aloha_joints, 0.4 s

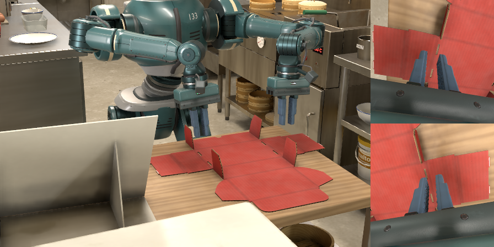R joints 103 24 -103 79 -83 76 -125, 566 -93 102, 18 6 -98, 1 -100 -6, 13. L joints 90 33 -84 80 86 -88 47, 566 164 99, 13 -7 -99, 0 -100 7, 18. Torso joints 334. Base. Camera 1891 -652 680, -87 34 -36, 36 93 0
[1.575, 0.579, -1.461, 1.401, 1.502, -1.541, 0.825, 0.16, 1.798, 0.412, -1.802, 1.381, -1.449, 1.322, -2.189, 0.12, 0.334, 0.000, 0.000, 0.000]

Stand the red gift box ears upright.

[1.583, 0.802, -1.493, 2.016, 1.284, -1.472, 1.235, 0.23, 1.945, 0.587, -1.907, 2.034, -1.838, 1.205, -1.669, 0.24, 0.334, 0.000, 0.000, 0.000]
